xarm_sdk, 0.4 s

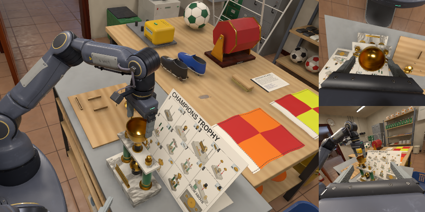R 283 -344 357, 75 66 -7, 65 -75 -12, 110. L 445 -54 298, -1 0 -100, -11 99 0, 97. Base. Camera 155 -562 876, 44 62 -65, 86 -50 10
right.set_servo_cartesian([283.4, -344.1, 357.4, -119.7, -81.8, -19.0])
right.set_gripper_position(850)
left.set_servo_cartesian([444.6, -53.7, 298.2, 180.0, -0.4, -173.9])
left.set_gripper_position(752)
base.move(0.0, 0.0, 0.0)

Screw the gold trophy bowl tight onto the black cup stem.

right.set_servo_cartesian([283.5, -344.2, 357.4, -120.1, -81.8, -18.6])
left.set_servo_cartesian([444.9, -53.5, 298.7, 180.2, -0.1, -117.7])
